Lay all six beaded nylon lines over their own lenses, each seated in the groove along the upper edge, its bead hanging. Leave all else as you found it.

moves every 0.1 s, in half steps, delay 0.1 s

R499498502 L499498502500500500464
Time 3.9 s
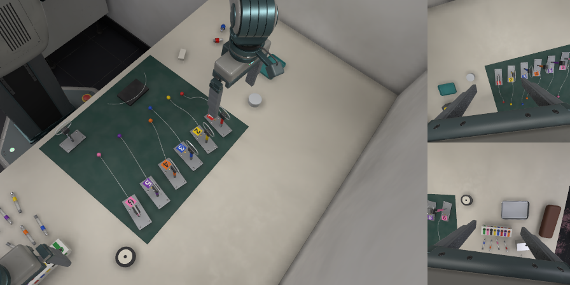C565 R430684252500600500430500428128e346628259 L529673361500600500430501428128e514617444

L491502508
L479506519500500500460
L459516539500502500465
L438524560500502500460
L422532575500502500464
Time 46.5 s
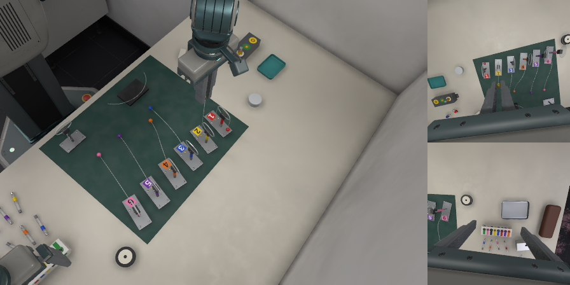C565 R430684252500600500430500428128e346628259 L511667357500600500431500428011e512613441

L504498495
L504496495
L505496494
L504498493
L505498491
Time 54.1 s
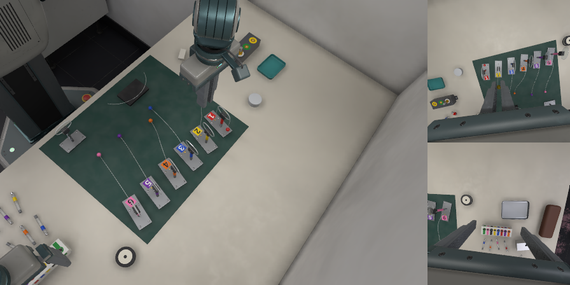C565 R430684252500600500430500428128e346628259 L512670356500600500431500428011e512614440

L502490501
L499492502
L499494502
L499494502
L499494502
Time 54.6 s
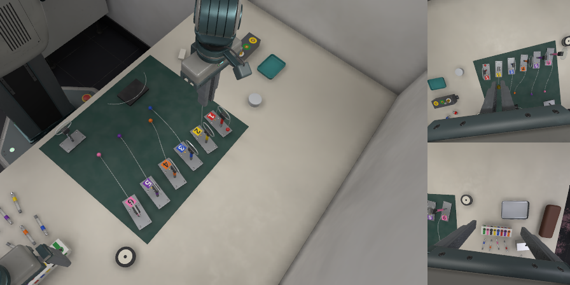C565 R430684252500600500430500428128e346628259 L513668356500600500431500428011e512613440

hold
hold
L499496502
hold
L499496502
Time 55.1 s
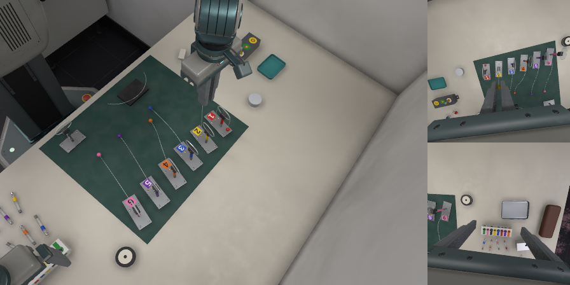C565 R430684252500600500430500428128e346628259 L513668356500600500431500428011e512613440

hold
hold
hold
hold
hold
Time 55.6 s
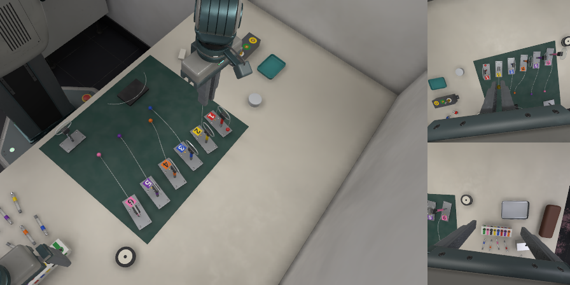C565 R430684252500600500430500428128e346628259 L513668356500600500431500428011e512613440

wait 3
L500498497
L504498493
L506498490
L506496490
L507496492
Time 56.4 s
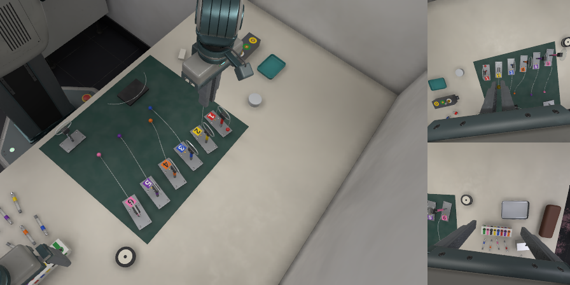C565 R430684252500600500430500428128e346628259 L513668354500600500431500428011e512613439

L505496494
L505498494
L504498493
L504498493
L504498493
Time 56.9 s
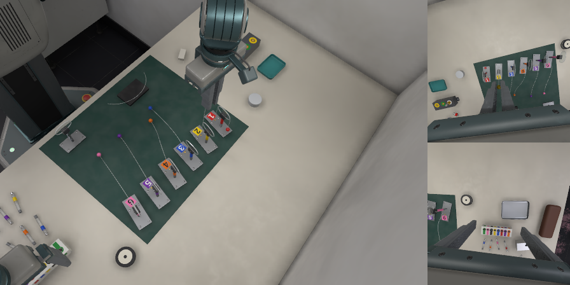C565 R430684252500600500430500428128e346628259 L515667352500600500431500428011e512613436

L507498492
L508498491
hold
hold
hold
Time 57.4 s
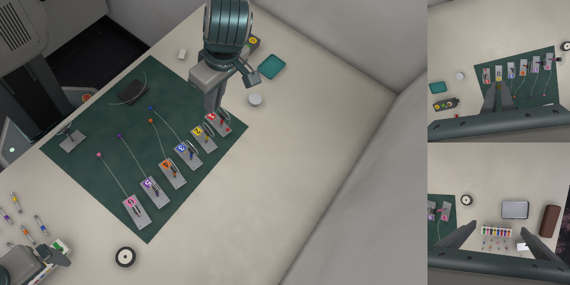C565 R430684252500600500430500428128e346628259 L516668350500600500431500428011e512614435

L499498502
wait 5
L502498494
L508500488
L513502482
L515504479e495500472
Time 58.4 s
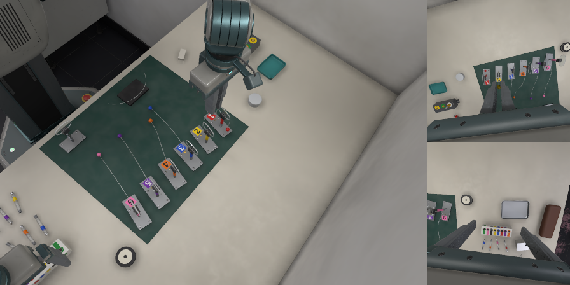C565 R430684252500600500430500428128e346628259 L517668350500600500431500428011e512614434

L517504477
L517506477
L518508476
L518512476
L520512477
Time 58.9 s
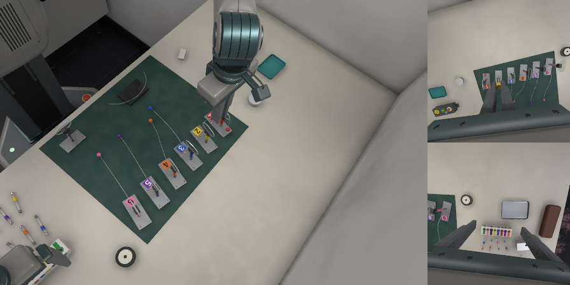C565 R430684252500600500430500428128e346628259 L521670344500600500431500428011e511615427

L517514477498500499500
L515516479
L515516479
L513516482
L510514485
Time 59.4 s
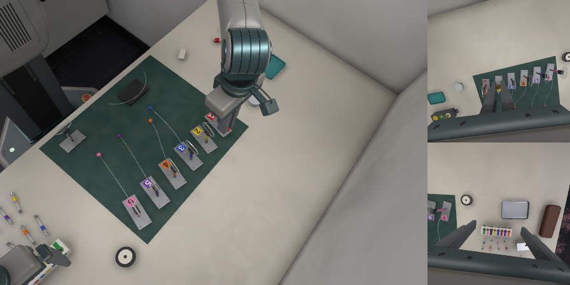C565 R430684252500600500430500428128e346628259 L525673339500600500431500428011e510617422

L508510491
hold
hold
hold
hold
hold
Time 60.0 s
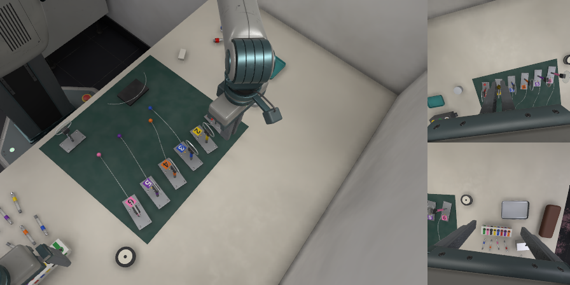C565 R430684252500600500430500428128e346628259 L527675337500600500431500428011e510618421

hold
hold
hold
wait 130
L503504497
L505510491
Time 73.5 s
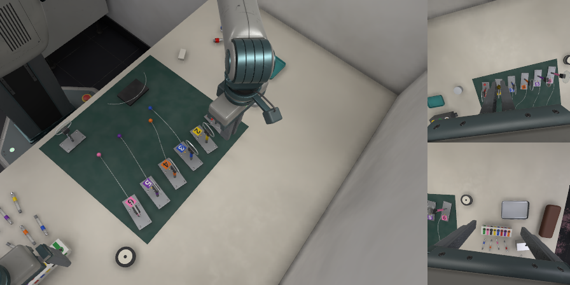C565 R430684252500600500430500428128e346628259 L527675337500600500431500428011e510618421

L509518487
L510522485
L510528485
L510530485
L512532486e498516472
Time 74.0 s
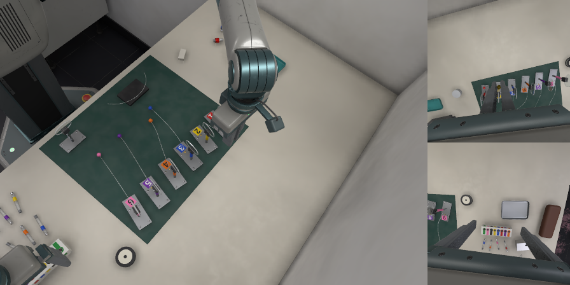C565 R430684252500600500430500428128e346628259 L529680334500600500431500428011e510621417

L510534488
L509536489
L506538490
L505538494
L502538494
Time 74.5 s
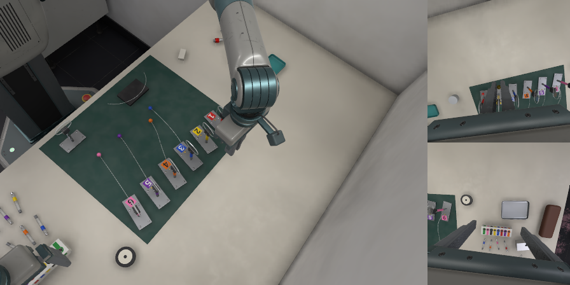C565 R430684252500600500430500428128e346628259 L531687331500600500431500428011e510624415

L501538498
L500538500
L497538503
L496538505
L493536508e504516498
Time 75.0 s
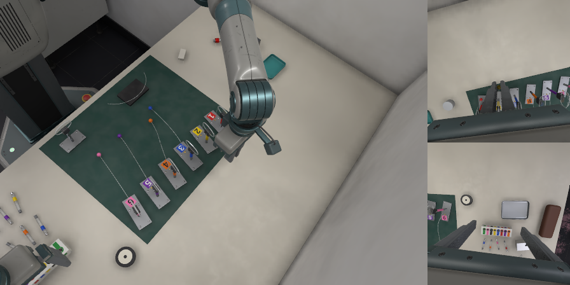C565 R430684252500600500430500428128e346628259 L531696331500600500431500428011e511629414

L492536509
L492532512
L492528512
L495516509
hold
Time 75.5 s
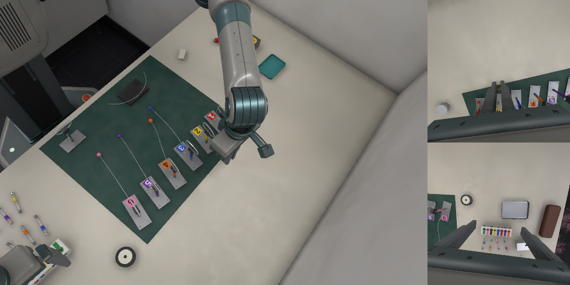C565 R430684252500600500430500428128e346628259 L530704333500600500431500428012e513632417

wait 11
L499498502
hold
hold
hold
hold
hold
hold
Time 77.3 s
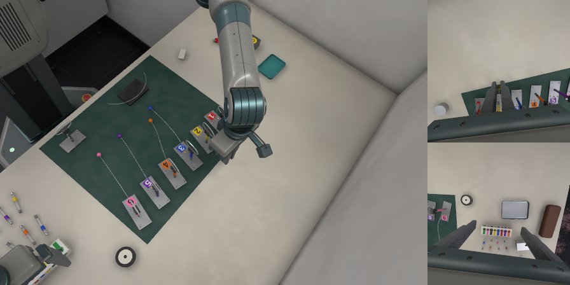C565 R430684252500600500430500428128e346628259 L530705333500600500431500428011e513632417

hold
hold
hold
hold
hold
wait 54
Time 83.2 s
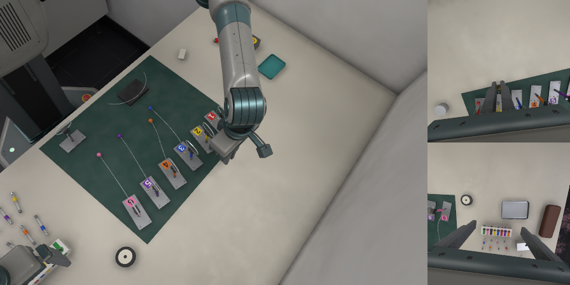C565 R430684252500600500430500428128e346628259 L530705333500600500431500428011e513632417

hold
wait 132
L496504505
L492512509
L490518515
L487520518
